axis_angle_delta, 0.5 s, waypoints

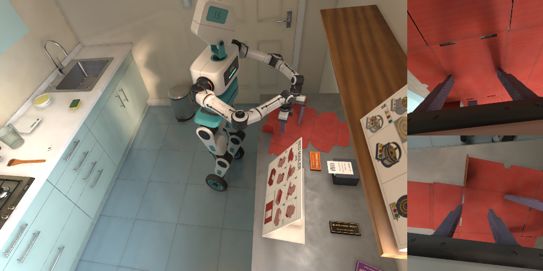R 499 -63 55, -1 10 -99, -6 99 10, 64. L 511 35 19, 2 -44 -90, 100 4 0, 108. Base. Camera 764 -1188 1279, -43 53 -73, 87 47 -17

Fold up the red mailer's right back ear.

right position: 11.0 -6.0 -2.2; rotation: -0.93 -0.36 0.02 1.6
left position: -0.2 -0.3 -1.4; rotation: 0.92 0.39 0.04 0.2
